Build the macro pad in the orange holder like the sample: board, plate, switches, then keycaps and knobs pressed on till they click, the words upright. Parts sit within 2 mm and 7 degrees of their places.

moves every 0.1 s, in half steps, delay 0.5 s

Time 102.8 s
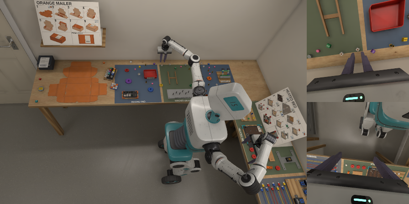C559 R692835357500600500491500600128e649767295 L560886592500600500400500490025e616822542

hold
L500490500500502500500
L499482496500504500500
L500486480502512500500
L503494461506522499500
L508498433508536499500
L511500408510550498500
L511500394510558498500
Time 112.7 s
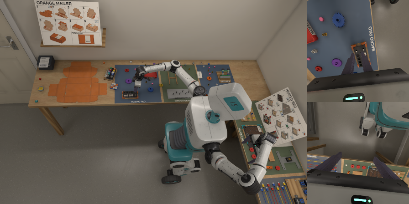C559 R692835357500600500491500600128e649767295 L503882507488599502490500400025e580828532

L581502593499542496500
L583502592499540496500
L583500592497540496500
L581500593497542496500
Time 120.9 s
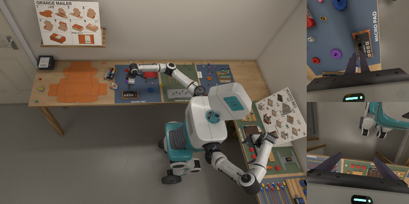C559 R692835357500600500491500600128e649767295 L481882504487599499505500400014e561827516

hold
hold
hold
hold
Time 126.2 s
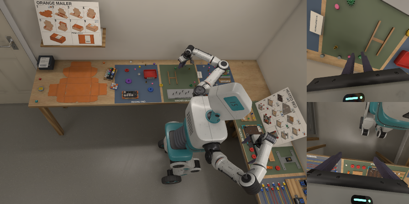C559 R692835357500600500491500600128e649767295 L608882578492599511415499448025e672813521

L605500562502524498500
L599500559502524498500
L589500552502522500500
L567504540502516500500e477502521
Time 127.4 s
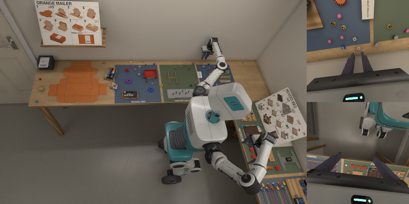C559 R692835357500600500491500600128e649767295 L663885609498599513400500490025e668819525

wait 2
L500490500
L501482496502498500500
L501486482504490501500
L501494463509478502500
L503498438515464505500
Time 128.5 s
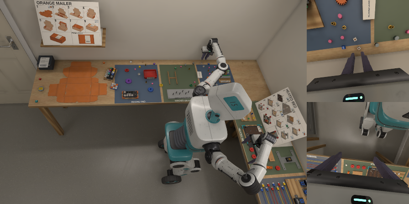C559 R692835357500600500491500600128e649767295 L663883606498599516401500485025e675818519

L499538439510466510500
L496542478505480507500
L496536511
L495522550
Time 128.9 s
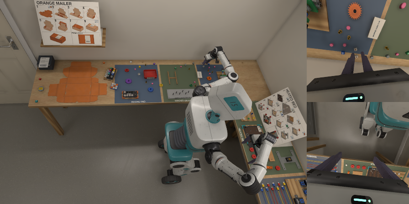C559 R692835356500600500491500600128e649767295 L663883587484594529413501451025e692824491

L493508581
L490502600
L490500608e453490605
L491500591
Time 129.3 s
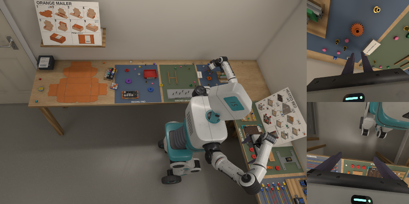C559 R692835356500600500491500600128e649767295 L663890577472590532426501433025e694833483

L494502564
L499512537
L501526516
L501526506
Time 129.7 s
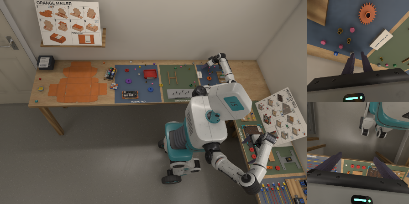C559 R692835357500600500491500600128e649767295 L661892595471591531426499433025e686833503

L500518502
L500510500
hold
hold
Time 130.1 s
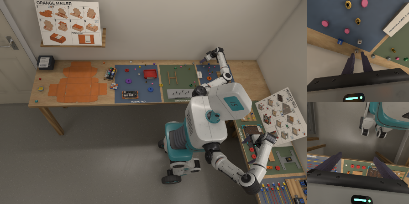C559 R692835357500600500491500600128e649767295 L660894607471591531426500433025e680834511

L500500500
L500496500
hold
L500498500500500500475
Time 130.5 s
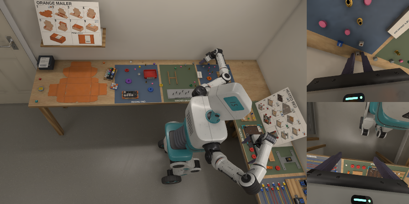C559 R692835356500600500491500600128e649767295 L660897608472590532426500433025e680835511

hold
hold
hold
hold
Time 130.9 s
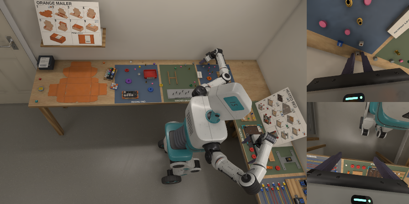C559 R692835357500600500491500600128e649767295 L660897608472591532426500433025e680835511

hold
L500498500
L500488500
L500472500
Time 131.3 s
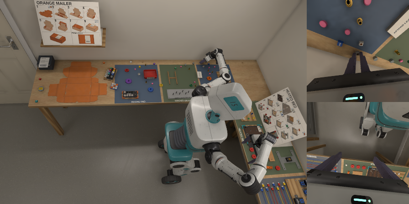C559 R692835357500600500491500600128e649767295 L660897608472591531426500433014e680835512

L500448498
L493430495500498500500e506460499
L477440486500496500500e509462494
L456462474500494500500
L429482458500490500500
L406494446500486502500
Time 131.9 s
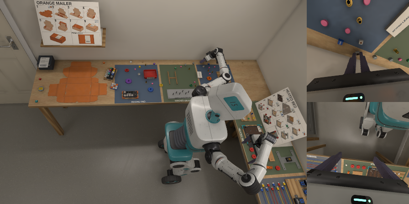C559 R692835357500600500491500600128e649767295 L660892608472591531426500433014e681832511

L393500439498484502500
L388502436498482502500e506494491
L388502434498482500500e503492495
L388500434498482500500e495498507
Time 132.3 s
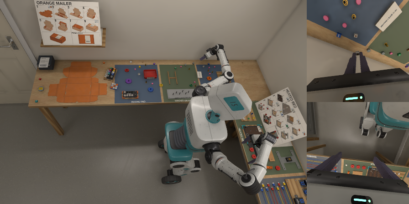C559 R692835357500600500491500600128e649767295 L653881604471591531428501431014e684827508

Re500500500 L388500436498482502500e490498514
L388502436498482502500
L388500434498484500500
L388498436500484500500
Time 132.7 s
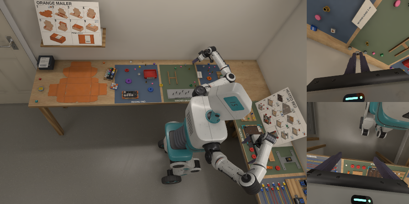C559 R692835357500600500491500600128e649767295 L629881590467591527437501422014e686826505

L388500436500482500500
L388500436498482502500
L388500436498484502500
L390500433500484500500
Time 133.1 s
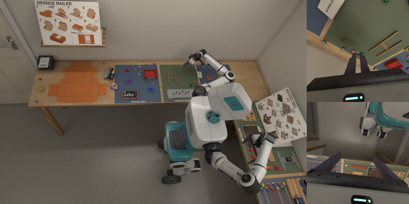C559 R692835357500600500491500600128e649767295 L605881576464591522448500415014e682825510

L390500433500482500500
L390500435500482502500
L390500435500484502500
L390500435500484502500
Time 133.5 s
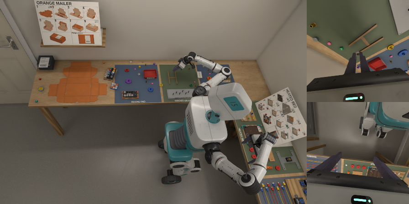C559 R692835357500600500491500600128e649767295 L580881561462591517459500409014e673823521

L388500436500484500500
L388500436500484500500
L390498435500482502500
L390498435498482502500
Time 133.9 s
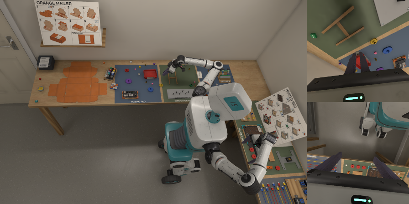C559 R692835357500600500491500600128e649767295 L555881547460591513471500404014e654822534

L390500435498484502500
L390500433500484502500
L390498433500484502500
L390498435500484502500
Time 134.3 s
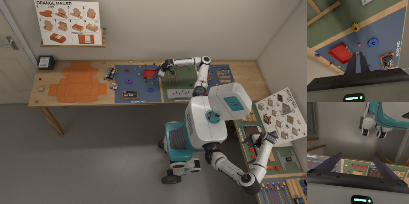C559 R692835357500600500491500600128e649767295 L530881532459591507483500401014e629822542

L395498438500484502500
L404500443500486502500
L427502457500488502500
L452508474500492502500
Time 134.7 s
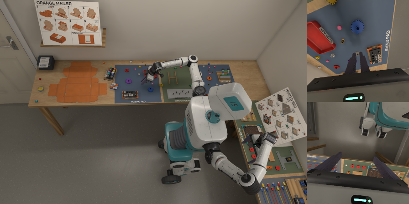C559 R692835357500600500491500600128e649767295 L506881517458591502496500400014e602824541

L476516490
L491524498
L498516500
hold
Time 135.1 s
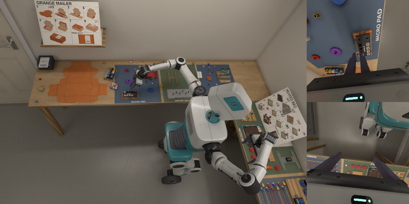C559 R692835357500600500491500600128e649767295 L484881504459591497507500400014e581825532

hold
hold
hold
hold
